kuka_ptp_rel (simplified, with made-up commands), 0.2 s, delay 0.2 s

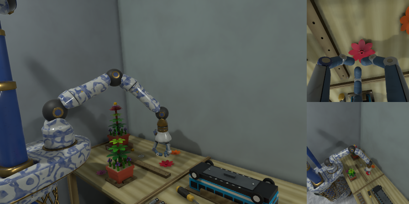R joints 22 62 -27 83 34 44 -3, 473 -339 61, -1 0 -100, 53 -85 -1, 18, tips 0 -17 133, 14 8 133, -15 8 132. Torso joints 577. Base. Camera -552 -942 599, 83 53 -18, 53 -85 -6

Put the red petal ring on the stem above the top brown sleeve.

PTP_REL {A1 0.14, A2 0.55, A3 0.21, A4 -0.40, A5 0.03, A6 -0.22, A7 0.08}
